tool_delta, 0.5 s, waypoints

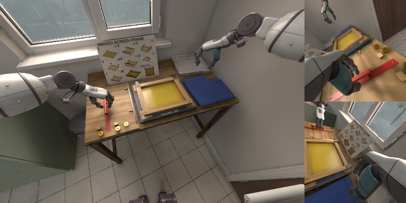R 314 418 591, 0 100 -1, -82 1 57, 50, tips 22 23 153, 30 93 155, 6 93 154. L -298 591 406, 0 100 0, -96 0 -29, 25, tips 22 -35 153, 33 -79 155, 9 -80 155. Base. Head -8 54. Camera 642, 0 80 59, 100 0 0

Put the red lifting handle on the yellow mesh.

R500500500500500500501i500500500m500501500 L500500500500500500484t500495500i500510499m500511500 B500500500 E500500
